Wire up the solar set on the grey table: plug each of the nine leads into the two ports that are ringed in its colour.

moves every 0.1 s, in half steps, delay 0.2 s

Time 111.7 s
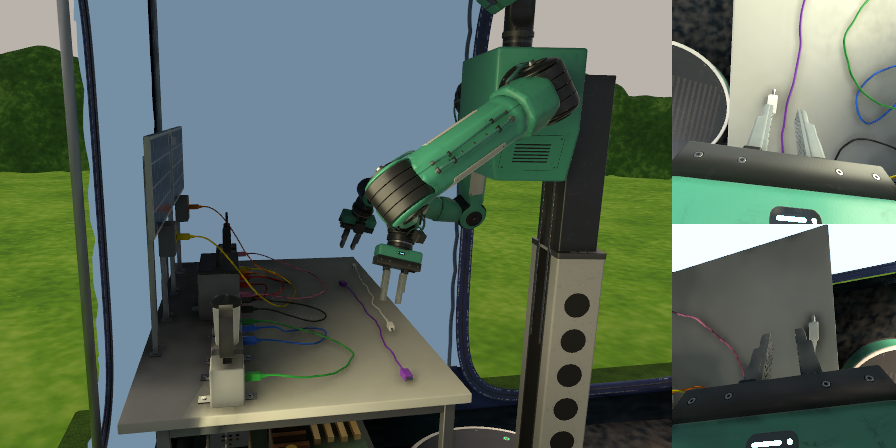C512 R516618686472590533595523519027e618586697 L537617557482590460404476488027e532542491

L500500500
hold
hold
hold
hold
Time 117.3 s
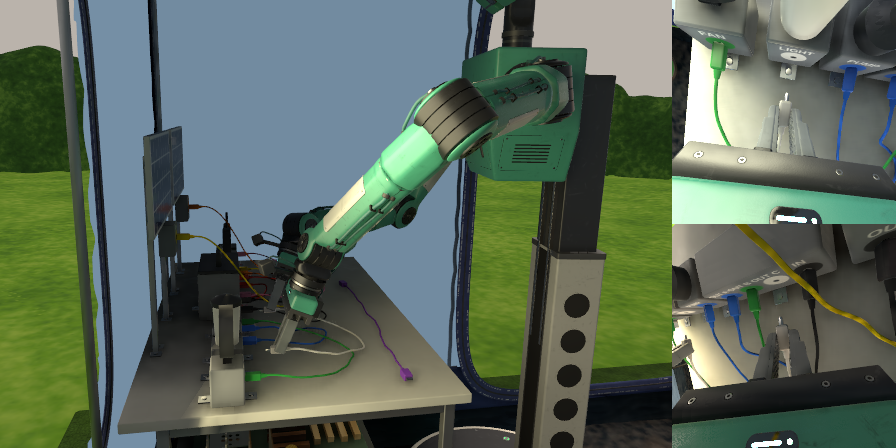C512 R465625551471583452484545588013e549573641 L473623498463593494482499598013e546509456

hold
hold
hold
hold
L501496504
R501496504
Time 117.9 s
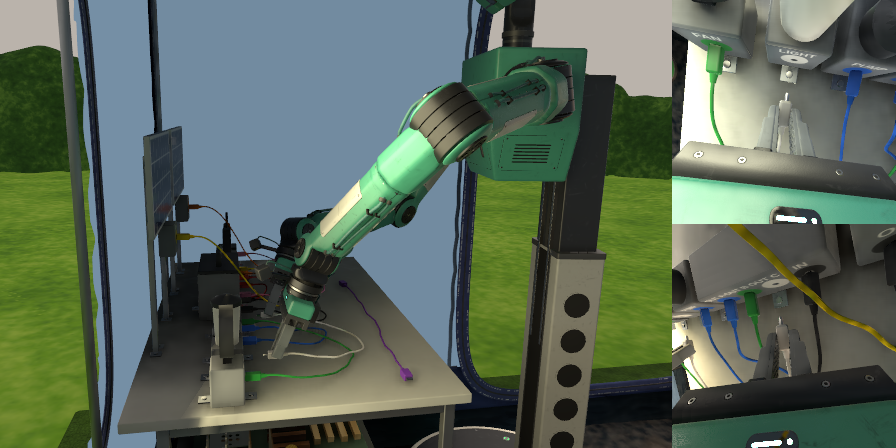C512 R464626551471583452485545588013e549573640 L473624498463593493482500598013e546510457

L503496505
R502498502
hold
hold
R492496500 L492498498500500498500
R482496501500498500500 L480498496e490508510
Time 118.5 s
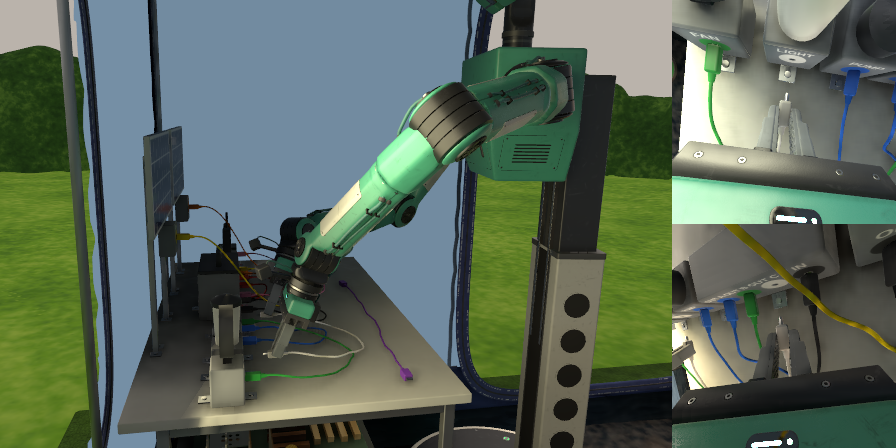C512 R464626551471583452485545588013e549573641 L473624498463593493482500598013e546510457

R478496500 L476496497500500498500e492510509
R480498498 L476498497500500498500e492512511
R480496498 L476496497500500498500e489510512
R480496498 L480496498e487506514
R484498499 L484498499
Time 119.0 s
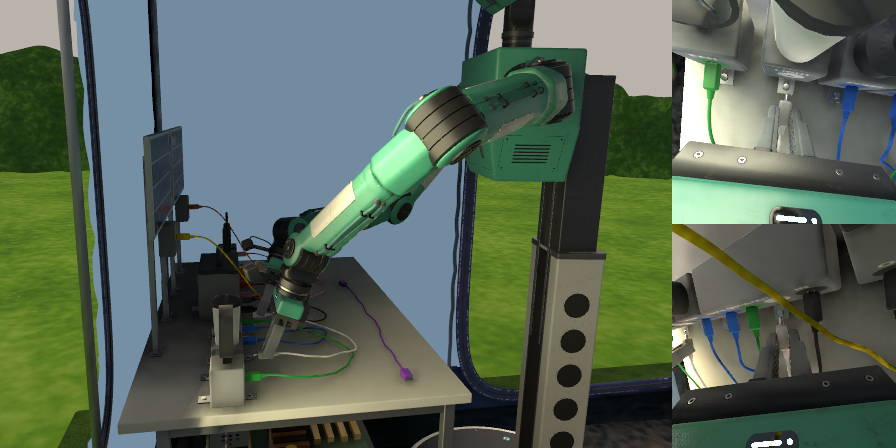C512 R459626550472583452484545588013e545570638 L468624497465593494482500598013e544511458

R488496500 L486498499
R488496500 L488496498500500502500
R484494499499502504500 L486494497499500504500
R482492501 L481494494
R478492500 L479494494
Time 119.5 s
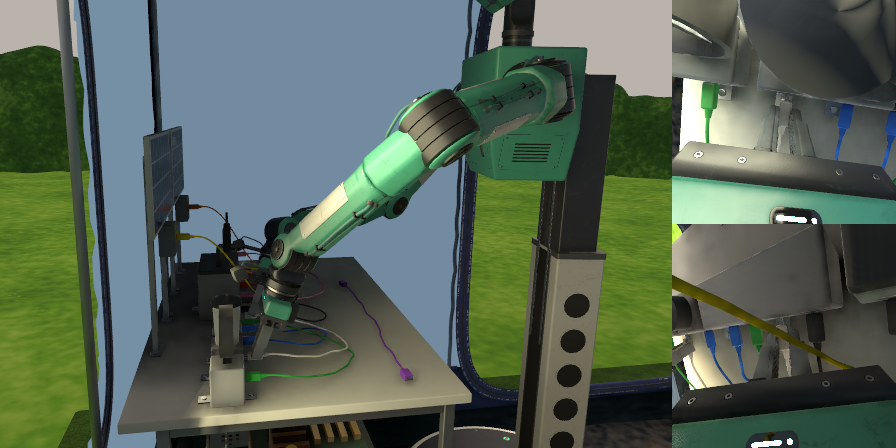C512 R455627549472583452484545588013e542565634 L463624497466594494482500598013e542512461

R474492499497502506500 L475494493497498506500
R474492497 L475494493497498507500
R480490498498502508500 L481494494
R482492499 L483494495
R493494503499502504500 L494494497499500504500
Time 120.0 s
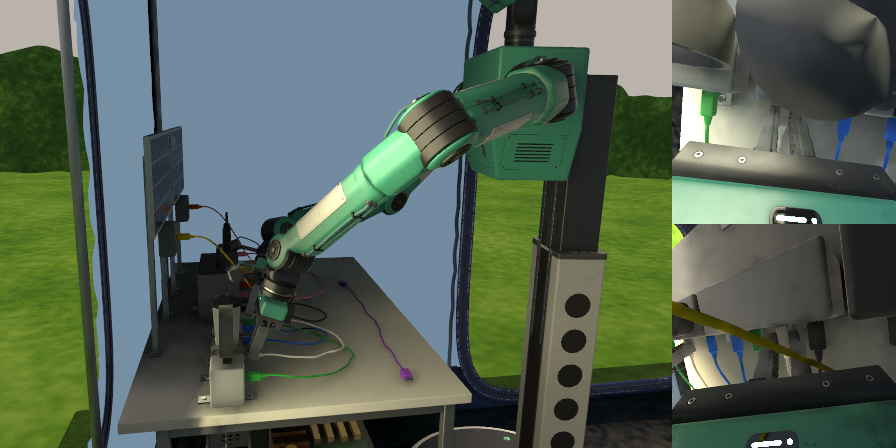C512 R453627549472583452484546588013e540563632 L461624496466594494482500598013e541513462

R505496505500500502500 L504494501500500500500
R507496505 L506496501
L506496501
hold
hold
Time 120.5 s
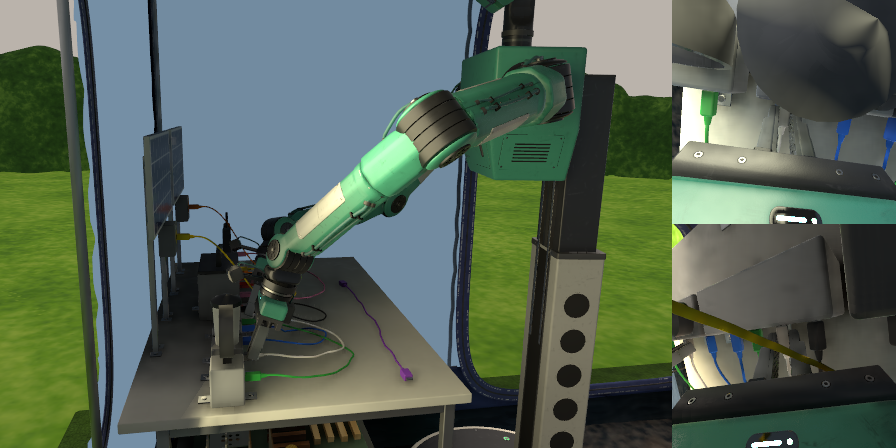C512 R453627549472583452484545588013e541564633 L461624496466594494482500598013e541512461

R505496505500500500510 L504496503500498500510
R505496505500500500509
hold
hold
R509482508 L512482502
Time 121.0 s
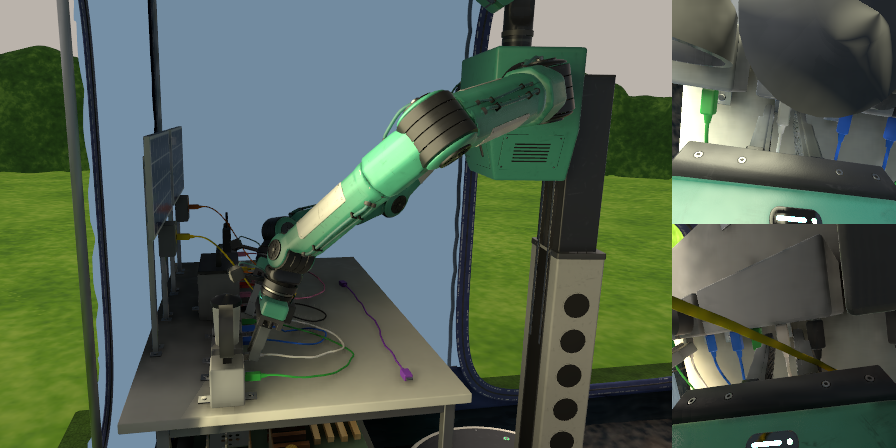C512 R454626549472583452484545588022e541564634 L462624496466594494482500598023e542512461

R521452520 L527454505
R532432535500506500500 L546438507500494502500
R542426545502518498500 L560444507502480502500
R545440551505528497500 L562462504503470505509
R544468559505534497500e533534541 L557478501503466505500e527496479
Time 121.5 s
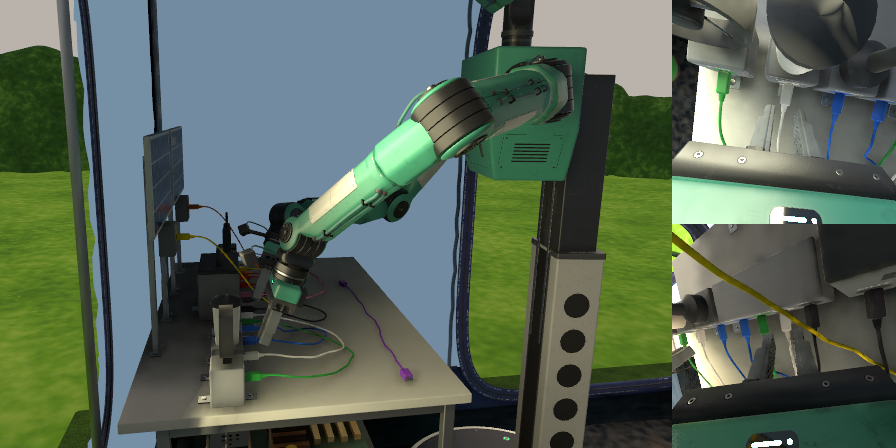C512 R459614556469583454490545589022e546571644 L471613497465593492475499597023e549507454

R544490566505536497510 L555490498503464505500e521502486
R544500568503538496500 L553494500503462505500
R544502570503538496500 L557496501503462505500
R546506570505538497500 L557500501503464505500
R544506568507538497500 L557502499503464505500
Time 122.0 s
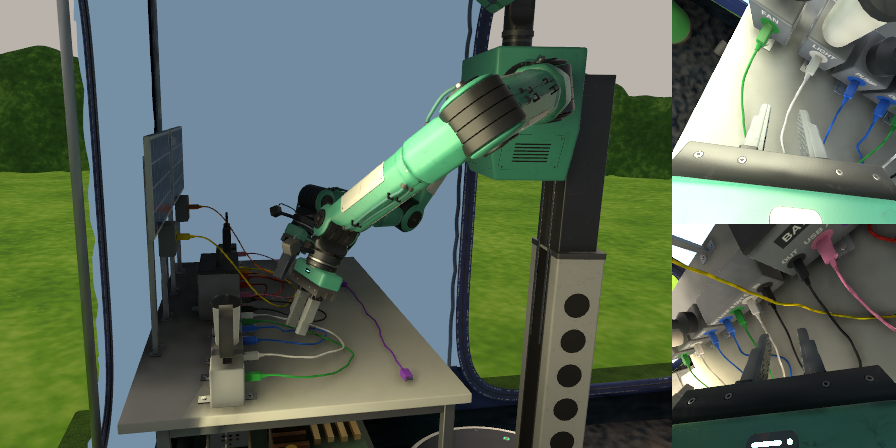C512 R470610572459586469519541589032e555579653 L484610497464592483446495584032e556507449

R544508570507538497500 L557502499503464505500
R544508570505538497500 L555502498501464504500
R544508570505538497500e542520516 L555502500501464504500
R544508570505538497500e540518516 L557502501503464507500e511508496
R546508570505538497500e542516512 L557502499503462507500
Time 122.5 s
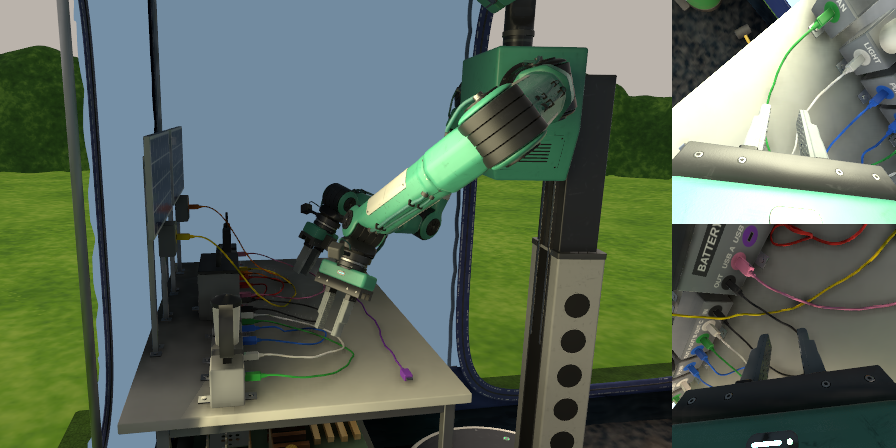C512 R482612591454588489550536578032e570587658 L500611496468591474421490561032e562510446

R546506570505536497500 L557502499503462505500
R546506570505536497500 L557504501503464505500
R546508570505538497500 L557504501503464505500
R546508570505538495500 L555506498503464505500
R548510568507538495500e537506509 L557508499501464504500
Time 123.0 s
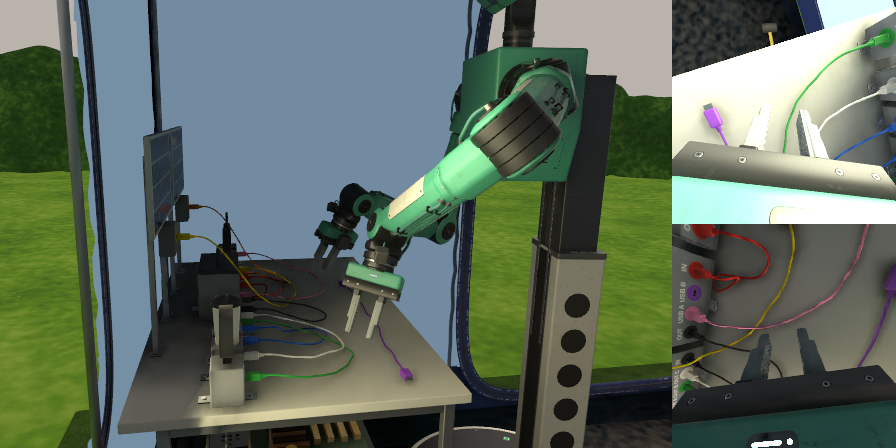C512 R494614610457590509576531557032e583591663 L515612496473590466406483529032e566513444

R548512568507538497500 L557508501501462504500
R546512568505536497500 L556508503503462507500
R548516568505534497500 L559512501503464507500
R543518561504528499500 L557514501503470505500
R535520550502516498500 L551516500502480502500
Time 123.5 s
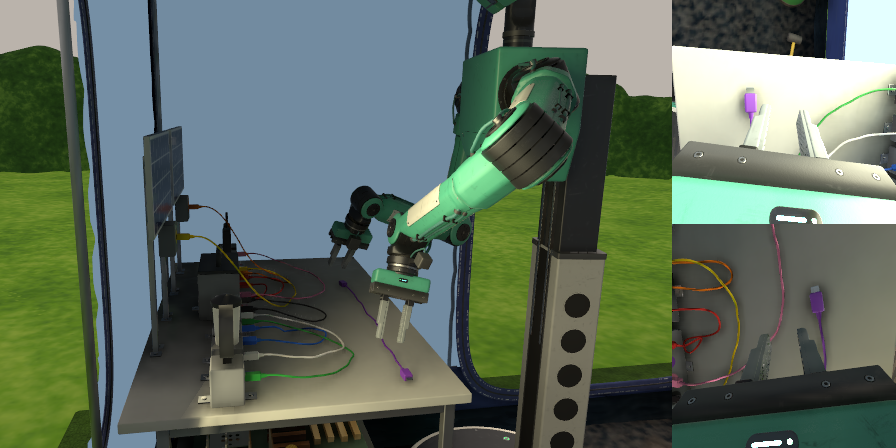C512 R507617629467590527593525528032e596593665 L531615495482590460403477494032e570517443

R522514533e520498522 L536512501500490500500
R510506514500502500500 L518504501500496500500
hold
hold
hold
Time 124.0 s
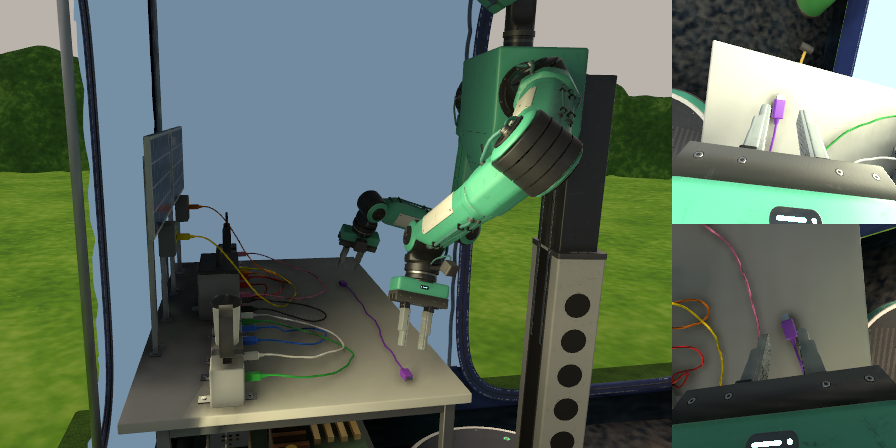C512 R513621638471590532595524518032e604594670 L540618495485590459405476481032e573520443

R499514504503490493500 L498516502502500490500
R495528505505482485500 L493534503503500482500
R493538505503482482500 L489542502503500482500e468512518
R493540503503484484500 L491544502503500486500
R497538504502490490500 L498536502502500492500
